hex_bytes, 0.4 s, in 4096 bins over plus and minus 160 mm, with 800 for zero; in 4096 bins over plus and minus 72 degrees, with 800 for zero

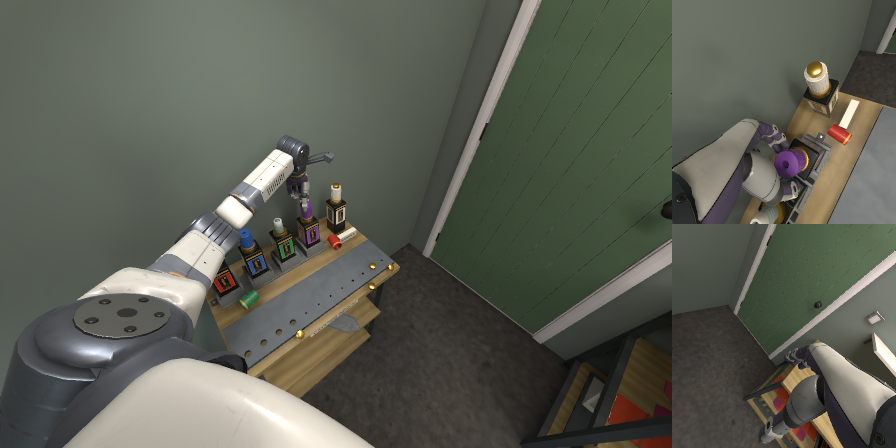R 586 373 -4, 0 100 0, 53 0 85, 96, tips 15 -12 123, 21 106 124, 4 106 125, -13 107 122, -28 104 102. L -109 535 645, 6 93 -37, 15 -37 -91, 48, tips 15 -15 124, 23 -79 126, 6 -78 125, -10 -41 66, -21 -39 60. Base. Head 32 44. Camera 765, 0 69 72, 100 0 0

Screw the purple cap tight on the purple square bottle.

8008008008008008000008008008008008008008008008008008008008008008008078008008017F78169EE8027AD8007FC858800800854800800800800800800800800800800800800
